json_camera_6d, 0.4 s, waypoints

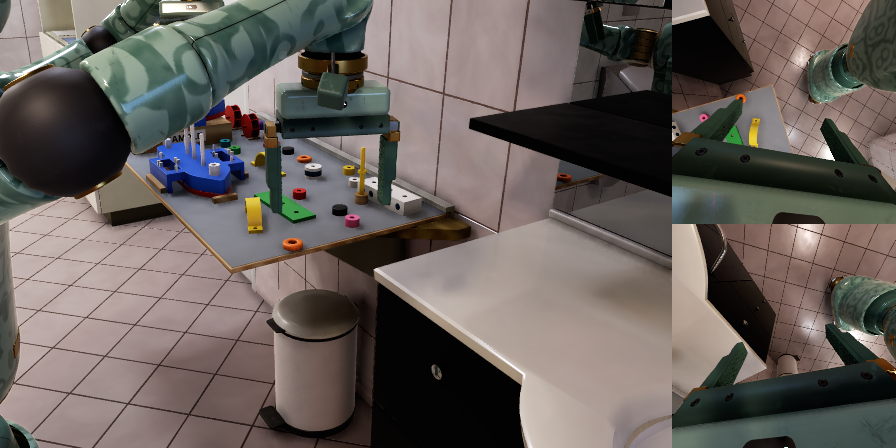R -5 -31 691, -1 91 40, -97 8 -22, 110. L -247 -269 1121, 4 100 3, -100 4 -5, 110. Base. Camera 1331, 2 -91 -40
{"right": {"position": [-0.005, -0.031, 0.691], "rotation": [0.232, 0.396, -0.889, -0.973, 0.081, -0.218], "gripper": 0.110}, "left": {"position": [-0.247, -0.269, 1.121], "rotation": [0.053, 0.029, -0.998, -0.998, 0.042, -0.052], "gripper": 0.110}, "base": [0.000, 0.000, 0.000]}

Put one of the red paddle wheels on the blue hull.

{"right": {"position": [-0.006, -0.031, 0.690], "rotation": [0.232, 0.396, -0.888, -0.973, 0.080, -0.219], "gripper": 0.110}, "left": {"position": [-0.131, -0.267, 1.225], "rotation": [0.204, 0.414, -0.887, -0.979, 0.073, -0.191], "gripper": 0.110}, "base": [0.001, 0.002, 0.002]}
